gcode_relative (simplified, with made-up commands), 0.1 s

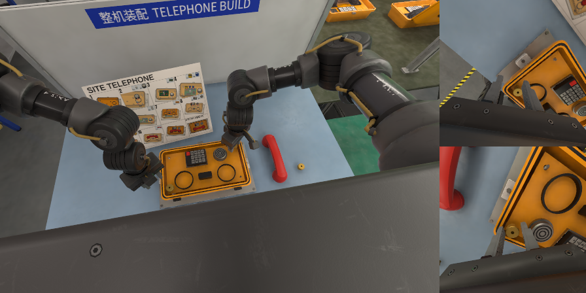R 434 -124 894, 0 0 -100, -65 76 0, 34. L 331 180 932, 0 0 -100, 57 -82 0, 40. Base. Camera 112 -11 1559, 44 -8 -90, -17 -99 0

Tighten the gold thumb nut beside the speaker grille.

T1 G91 G1 X0.0 Y0.0 Z0.0 A0.1 B-0.2 C12.6 S40.4
